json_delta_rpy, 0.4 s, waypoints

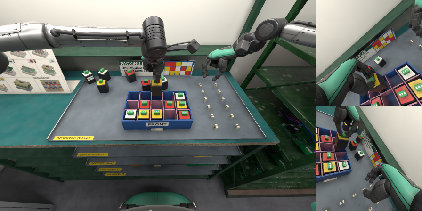R 557 -231 161, -1 0 -100, 76 65 0, 25, tips 15 26 125, 24 67 126, 6 66 126, -10 40 66, -21 40 59. L 530 -2 167, 3 3 -100, -100 -5 -3, 8, tips 15 -34 124, 24 -57 126, 7 -58 125, -10 -42 56, -22 -42 51. Base. Head -1 43. Camera 125 -2 461, 66 -1 -75, -1 -100 0

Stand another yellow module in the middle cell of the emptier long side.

{"right": {"position": {"x": -0.4, "y": 0.6, "z": 0.3}, "rotation": {"roll": -0.1, "pitch": 0.0, "yaw": 0.0}, "thumb": {"thumb_x": 0.2, "thumb_y": -0.2, "thumb_z": 0.0}, "index": {"index_x": 0.0, "index_y": 0.1, "index_z": 0.0}, "middle": {"middle_x": 0.0, "middle_y": 0.1, "middle_z": 0.0}, "ring": {"ring_x": -0.1, "ring_y": 0.4, "ring_z": 0.3}, "little": {"little_x": 0.3, "little_y": 0.0, "little_z": 0.1}}, "left": {"position": {"x": -0.4, "y": -0.7, "z": -10.8}, "rotation": {"roll": -0.5, "pitch": 0.0, "yaw": -0.1}, "grip": 0.00, "thumb": {"thumb_x": 1.9, "thumb_y": -22.6, "thumb_z": -8.0}, "index": {"index_x": -1.9, "index_y": 11.9, "index_z": -4.0}, "middle": {"middle_x": -0.8, "middle_y": 10.7, "middle_z": -5.0}, "ring": {"ring_x": -0.5, "ring_y": 0.5, "ring_z": 0.6}, "little": {"little_x": 0.3, "little_y": 0.0, "little_z": -0.1}}}
